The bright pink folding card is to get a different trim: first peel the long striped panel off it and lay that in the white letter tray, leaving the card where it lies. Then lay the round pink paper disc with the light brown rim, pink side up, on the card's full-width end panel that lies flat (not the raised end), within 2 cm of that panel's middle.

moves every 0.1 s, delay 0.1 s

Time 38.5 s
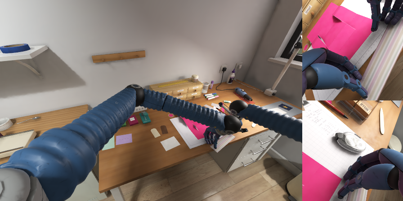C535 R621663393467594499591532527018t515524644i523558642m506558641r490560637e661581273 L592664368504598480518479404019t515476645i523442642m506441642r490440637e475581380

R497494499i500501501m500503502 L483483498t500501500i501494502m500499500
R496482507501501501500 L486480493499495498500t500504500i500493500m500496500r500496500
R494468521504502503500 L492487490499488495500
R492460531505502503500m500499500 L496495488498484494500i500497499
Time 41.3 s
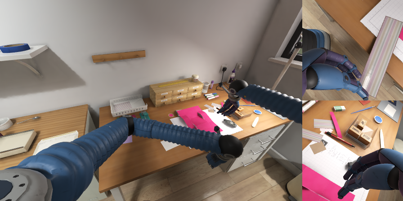C535 R616639413460591510589536527020t515524644i523559643m506559642r490560637e655573283 L590659344564566539568427510028t515480645i523437642m506437642r490436638e463621368

L503507501501483491500e502501499
L503507502501483491500e502504497
L503508502501483491500e502513491
L503508501502483491500e504509494
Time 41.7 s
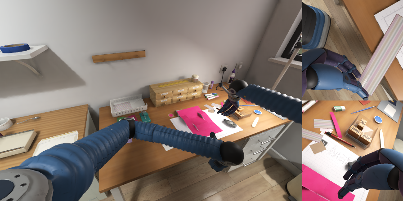C535 R616639413460591510589536527020t515524644i523559643m506559642r490560637e655573283 L592663346560557556553419525028t515480645i522436642m506437642r490436638e464624366

L503507502502483491500i501501500e507500499
L504507502502483491500i501501499e507502498
L504506503501483490500e509498499
L505506504501484491500e510497500
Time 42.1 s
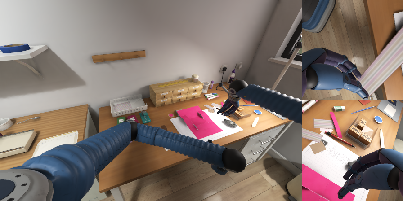C535 R616639413460591510589536527020t515524644i523559643m506559642r490560637e655573283 L593666348551548572535412534028t515480645i523438642m506437642r490436638e466626364

L507505508501485492500e509502496
L509505515501489495500
L512501523i500499501
L512499525
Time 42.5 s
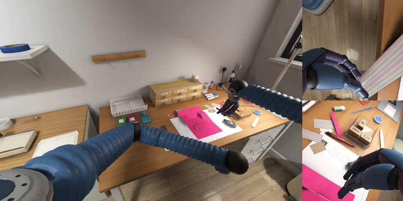C535 R616639413460591510589536527020t515524644i523559643m506559642r490560637e655573283 L596668354541542581519409537028t515480645i523437642m506437642r490436638e470626363

L510499522
L505498514
L501498505
L499498500500500499500
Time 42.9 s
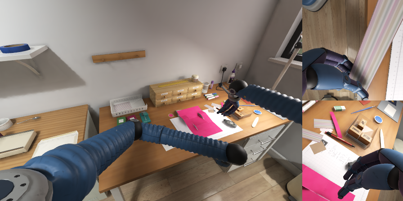C535 R616639413460591510589536527020t515524644i523559643m506559642r490560637e655573283 L600669361541542581519409538028t515480645i523437642m506437642r490436638e472624363

hold
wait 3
R498498500
hold
R498498500
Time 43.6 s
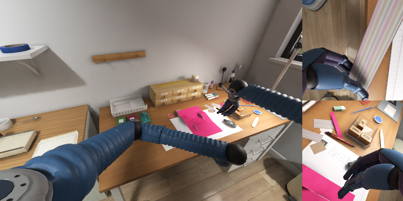C535 R616639413460591510589536527020t515524644i523559643m506559642r490560637e655573283 L600669361541542581519409538028t515480645i523437642m506437642r490436638e471625363

hold
hold
L500498499500493500500e512494501
L501498498500486500500e522488502
L502498497500482500500e527485502
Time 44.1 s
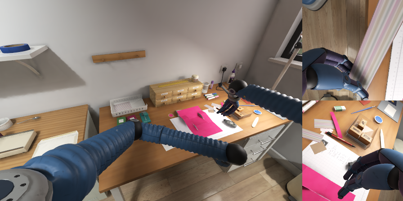C535 R616639413460591510589536527020t515524644i523559643m506559642r490560637e655573283 L600669361538542582517409538028t515480645i523437642m506437642r490436638e473624364

L502498497500482500500e526485500
L501498498500482500500e525485499
L500498498499482500500e525485499
L501498498499482500500e525485499
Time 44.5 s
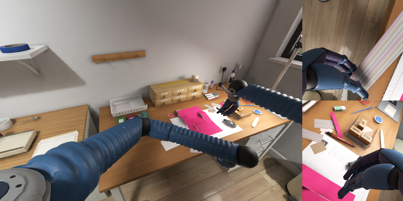C535 R616639413460591510589536527020t515524644i523559643m506559642r490560637e655573283 L600669361515542590507409541028t515480645i523437642m506437642r490436638e483617364

L501498498500482500500e524485498
L502497499500482500500e524485497
L501498499500482500500e522486497
L501498499500482499500e522486496
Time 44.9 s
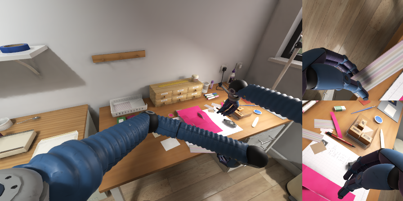C535 R616639413460591510589536527020t515524644i523559643m506559642r490560637e655572283 L599668360491542590496409542028t515480645i523437642m506437642r490436638e493610364

L501498499500483499500e519486496
L500497500500489500500
L499499500
hold
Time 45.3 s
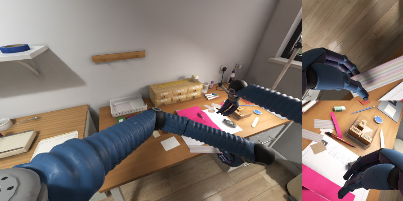C535 R616639413460591510589536527020t515524644i523559643m506559642r490560637e655573283 L599668360471542586487409539028t515480645i523437642m506437642r490436638e500605363

hold
Lt500499500i500502500m500502500r500502500
Lt500495500i500506500m500505500r500505500
Lm500505500r500505500
Lt500496500i500506500m500505500r500505500
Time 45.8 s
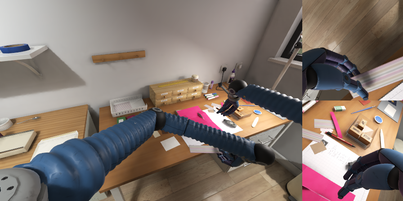C535 R616639413460591510589536527020t515524644i523559643m506559642r490560637e655573283 L599669360471542586487409540024t515478645i523439643m506440642r490439638e500605363

Lt500496500i500506500m500505500r500505500
Lt500496500i500506500m500505500r500505500
Lt500496500i500506500m500505500r500505500
Lt500497500i500506500m500505500r500505500
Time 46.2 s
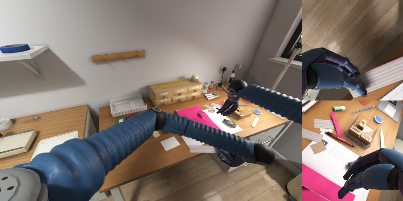C535 R616639413460591510589536527020t515524644i523559643m506559642r490560637e655573283 L599669360471542586487409540011t515473645i523447643m506446642r490445638e500605363

Lt500497500i500506500m500505500r500505500
Lt500497499m500505499r500505500
Lt500501499i499502499m500500499r500505500
Lt500501500m500499500r500506500
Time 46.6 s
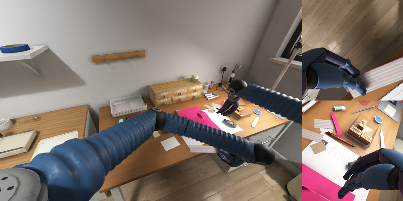C535 R616639413460591510589536527020t515524644i523559643m506559642r490560637e655573283 L599669360471542586487409540002t515470644i524454643m506453642r490452638e500605363

hold
Lt500499500
hold
hold
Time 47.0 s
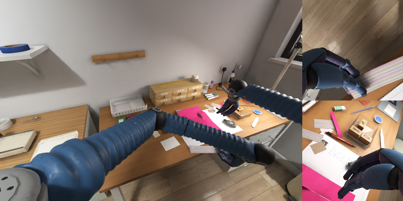C535 R616639413460591510589536527020t515524644i523559643m506559642r490560637e655573283 L599669360471542586487409540004t515472644i523455642m506452642r489456638e500605363

hold
L499493499
L499488497
L500482495i500501500
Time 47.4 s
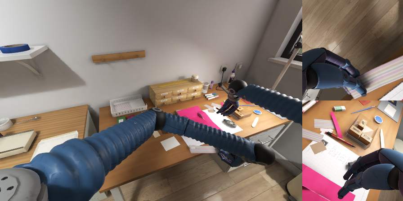C535 R616639413460591510589536527020t515524644i523559643m506559642r490560637e655573283 L599668360471542586487409540003t515472644i523455642m506452642r489457638e500605363

L501480494
L501485496m500501500
Lt500498500i500502499
hold
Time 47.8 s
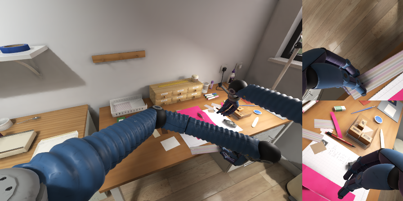C535 R616639413460591510589536527020t515524644i523559643m506559642r490560637e655573283 L599662358471542586487409540003t515471644i523455642m506452642r490457638e501602363

hold
L498485499500501500500e504478507
L498473497500503500500e504467511
L497467496500506499500e499471511
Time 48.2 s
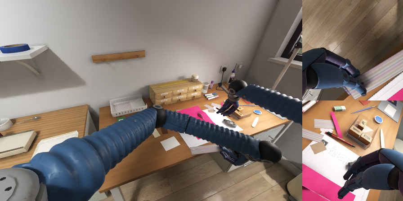C535 R616639413460591510589536527020t515524644i523559643m506559642r490560637e655573283 L599660358471542586487409540002t515471644i523455642m506453642r490457638e502599364

L494471495499510500500
L493476497500514500500
L492483498500517500500
L492490498500518500500
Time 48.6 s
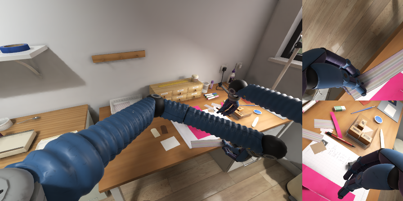C535 R616639413460591510589536527020t515524644i523559643m506559642r490560637e655572283 L598648357484542589492409542002t515471644i523455642m506453642r490457638e499588370

L493494499500517500500
L496497498500511500500
hold
hold
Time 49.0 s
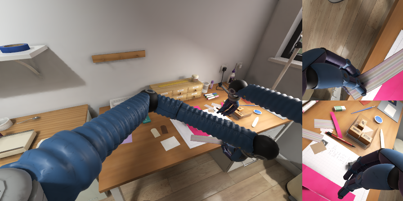C535 R616639413460591510589536527020t515524644i523559643m506559642r490560637e655573283 L597646356505542590502409542002t515471644i523455642m506453642r490457638e493584373

hold
L499498500500500500500
hold
L497499500500504500500
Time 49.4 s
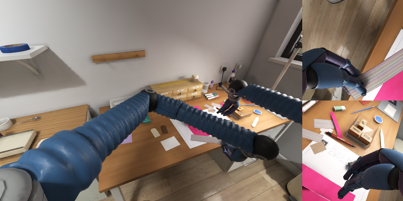C535 R616639413460591510589536527020t515524644i523559643m506559642r490560637e655573283 L597646356505542590502409542002t515471644i523455642m506453642r490457638e492584374

L496501500500512500500
L495502501500517500500
L495502501500519500500
L495502500500519500500
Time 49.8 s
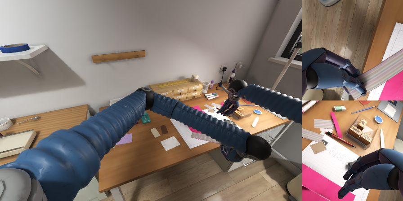C535 R616639413460591510589536527020t515524644i523559643m506559642r490560637e655573283 L597647356521542588510409541002t515471644i523455642m506453642r490457638e488583376

L495502501500519500500
L495502501500519500500e479493508
L495503502500519499500e478491508
L496502501500519499500e478494507
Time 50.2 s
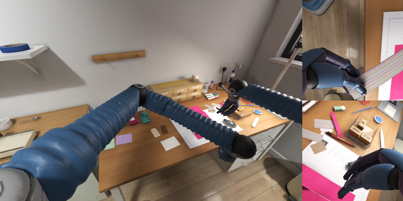C535 R616639413460591510589536527020t515524644i523559643m506559642r490560637e655572283 L597648356545542579521409537002t515471644i523455642m506453642r490457638e480580379

L496502501500519500500e478496506
L496504502500519500500e477496506
L496506503500519500500e479496505
L496509503500519500500e479498504
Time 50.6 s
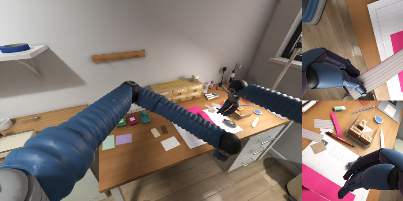C535 R616639413460591510589536527020t515524644i523559643m506559642r490560637e655573283 L597651356565542563530409529002t515471644i523455642m506453642r490457638e470577382

L496512503500519500500e479499504
L497515503500516500500e484502502
L497522502500512500500e490508500
L498523501500508500500
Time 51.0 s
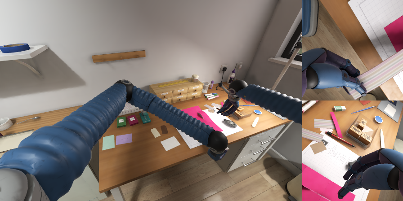C535 R616639413460591510589536527020t515524644i523559643m506559642r490560637e655573283 L597657357578542546536409521002t515471644i523455642m506453642r490457638e462576383

L499522500500504500500
L499518500500502500500
L499514500
L499508499t500499500i500501500
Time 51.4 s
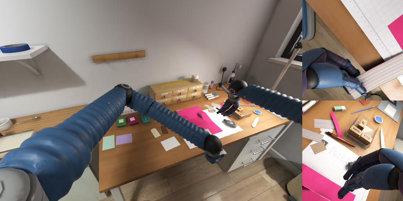C535 R616639413460591510589536527020t515524644i523559643m506559642r490560637e655573283 L597667357581542541538409519002t515471644i523455642m506453642r490457638e461581383

Lt500499500i500499500
L499499499t500501500m500499500r500500499
Lr500499500
Lt500501500i500499500m500498500r500499500
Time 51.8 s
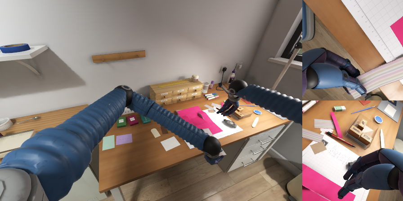C535 R616639413460591510589536527020t515524644i523559643m506559642r490560637e655573283 L597668357581542541538409519004t515472644i523454642m506452642r489456638e461583382

Lt500502500i500498500m500498500r500499500
Lt500505500i500494500m500495500r500495500
Lt500508500i500488500m500489500r500490499
Lt500510500i500486500m500488500r500482500
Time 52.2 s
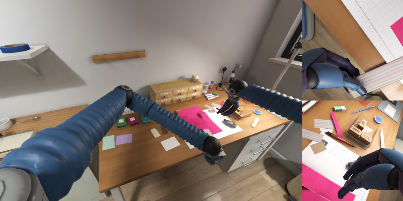C535 R616639413460591510589536527020t515524644i523559643m506559642r490560637e655573283 L597668357581542541538409519012t515475644i523450642m506448642r489452638e461583382

Lt500506500r501486498
Lr501487498
Lt500499500m500499500r501490498
L500499499500496500500t500498500i500499500e506502499
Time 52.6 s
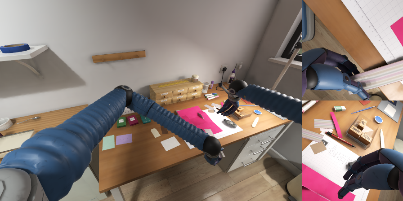C535 R616639413460591510589536527020t515524644i523559643m506559642r490560637e655573283 L597668357581542541538409519030t515483644i523438642m506438642r490433636e461583382

L501499497500488500500t500498500r500497500e512508497
L501498495500482500500r499498501
L501498495500480500500r499499501
L502498496500480500500r499501501
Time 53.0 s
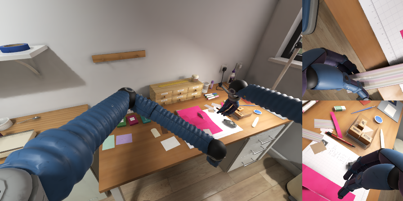C535 R616639413460591510589536527020t515524644i523559643m506559642r490560637e655573283 L597668357572542555534409525029t515480644i523437642m506437642r490428636e465586381

L502499497500480500500r499502502e521514492
L502498497500480500500r500504502
L502498496500481500500r500506501
L503499496500481499500r500507500
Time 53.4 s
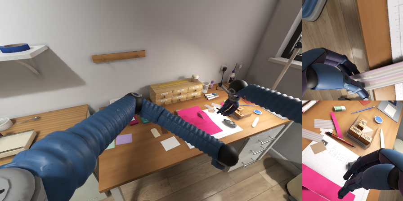C535 R616639413460591510589536527020t515524644i523559643m506559642r490560637e655573283 L597668356553543573525410534029t515480644i523437642m506437642r489431638e473591378

L502498497501480499500r500506499
L502498497500480500500r500504499e523511489
L503498497500480500500
L503498498500480500500
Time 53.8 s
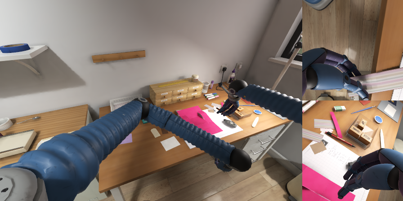C535 R616639413460591510589536527020t515524644i523559643m506559642r490560637e655573283 L597668356531542585514409540029t515480644i523437642m506437642r489438637e482597374

L503499498500481500500
L503499499500481500500r500499500
L503498499500481500500
L502498498500485500500r501498500
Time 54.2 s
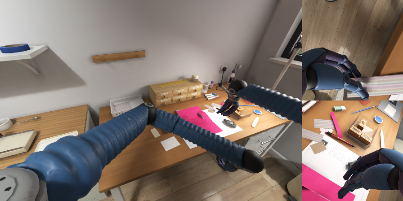C535 R616639413460591510589536527020t515524644i523559643m506559642r490560637e655573283 L598669356505543590502409542029t515480644i523437642m506437642r489438637e490602369

L500498499501492500500
hold
Lr500499501
hold
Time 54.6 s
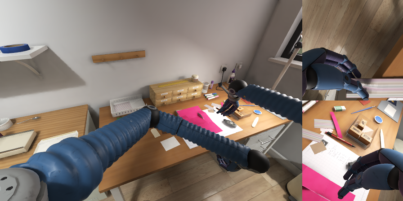C535 R616639413460591510589536527020t515524644i523559643m506559642r490560637e655573283 L597668356495542591498409542029t515480644i523437642m506437642r490437637e494604366

Lt500498500i500501500m500502500
Lt500495500i500504500m500505500r499500500
Lt500495500i500504500
Lt500495500i500504500m500505500
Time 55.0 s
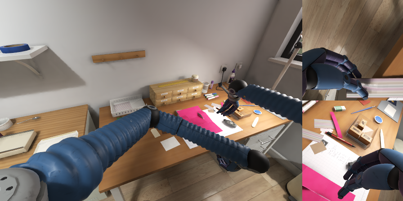C535 R616639413460591510589536527020t515524644i523559643m506559642r490560637e655573283 L597669356496542591498409542022t515477644i523440642m506441642r489436638e494604366

Lt500495500i500504500m500505500
Lt500495499i500504500m500505500
Lt500496499i500505500m500505500
Lt500495500i500505501m500505500
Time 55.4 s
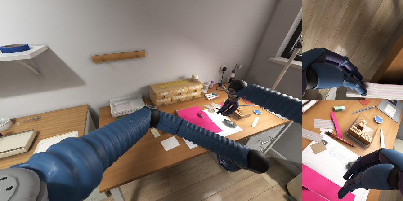C535 R616639413460591510589536527020t515524644i523559643m506559642r490560637e655573283 L597668356496542591498409542010t515471644i523445642m506446642r489436638e494604366

Lt499495499i500505500m500500499
Li500506500m500498500
Lt500496499i500506499
Lt500499500i499501499m500502499r500501499
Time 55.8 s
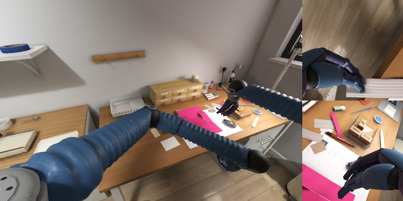C535 R616639413460591510589536527020t515524644i523559643m506559642r490560637e655573283 L597668356496542591498409542001t515465643i524451643m506447642r489436638e494604366

Li499499499m500503499
hold
hold
L499493499
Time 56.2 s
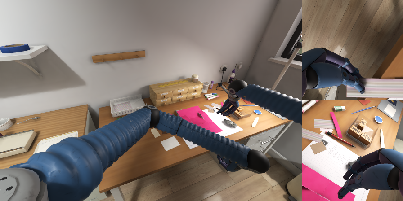C535 R616639413460591510589536527020t515524644i523559643m506559642r490560637e655573283 L597668356496542591498409542001t515466644i523450642m506448642r489437637e494604366

L499486498
L499477497i500501500
L499470494
L499465491e505485504
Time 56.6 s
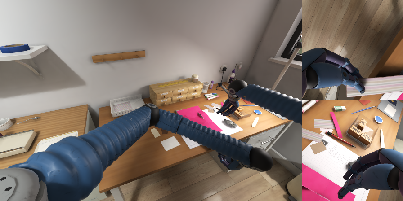C535 R616639413460591510589536527020t515524644i523559643m506559642r490560637e655573283 L597662355496542591498409542001t515465644i523450642m506449642r489437637e494602367

L500465490
L500476494
L499490498
hold
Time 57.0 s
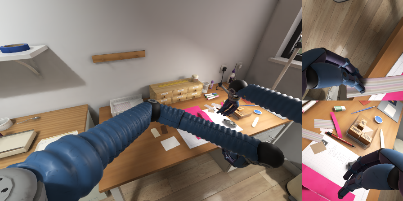C535 R616639413460591510589536527020t515524644i523559643m506559642r490560637e655573283 L598651352496542591498409542001t515465644i523450642m506449642r489437637e496596369

hold
hold
L499498499
L490494501500503500500
L473486505501507499500
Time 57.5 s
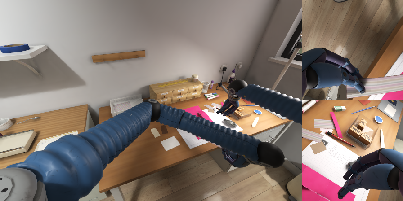C535 R616639413460591510589536527020t515524644i523559643m506559642r490560637e655573283 L598651352496542591498409542001t515465644i523450642m506449642r489437637e496596369

L458478509501511499500
L450475511501513500500m500499500
L447474511501513500500
L447473511502513500500e439476520
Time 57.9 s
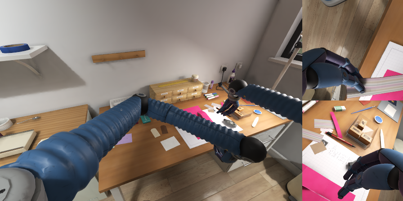C535 R616639413460591510589536527020t515524644i523559643m506559642r490560637e655572283 L583643355509541591503409541001t515465644i523450642m506449642r489437637e479590377

L448474512502514500500m500501500e436473517
L448476514502514500500e432475512
L447480516501514500500e426479507
L446482518501514500500e420480502
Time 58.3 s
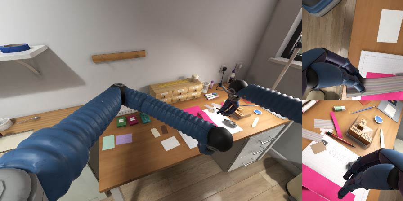C535 R616639413460591510589536527020t515524644i523559643m506559642r490560637e655573283 L563633360528538588511408537001t515465644i523450642m506449642r489437637e452580384

L446486522501514500500e415480496
L447490525501514500500e412481489
L448494527500513500500e412486481
L448496528500513500500e412486474
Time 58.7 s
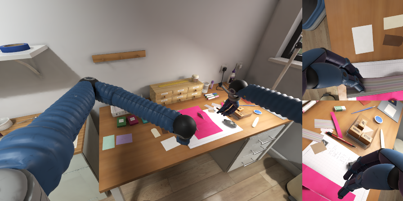C535 R616639413460591510589536527020t515524644i523559643m506559642r490560637e656573283 L542627369546537580518407532001t515465644i523450642m506449642r489437637e416571382

L449497529500513500500e416486468
L450499529501513501500e421487464
L451499529501514501500e426490459
L451499529500514500500e432491455
